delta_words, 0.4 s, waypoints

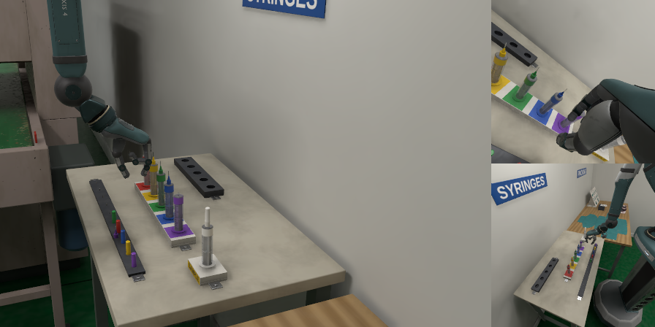R -244 432 1097, 3 100 3, 96 -3 28, 13, tips 15 27 124, 15 67 125, 7 43 74. Base. Camera 597, 1 34 94, 100 -3 0

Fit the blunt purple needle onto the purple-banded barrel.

R left 45 down 104 near 34 tipnear 1 cw 2 tipleft 1t500500500i500500500m500500500 B500500500
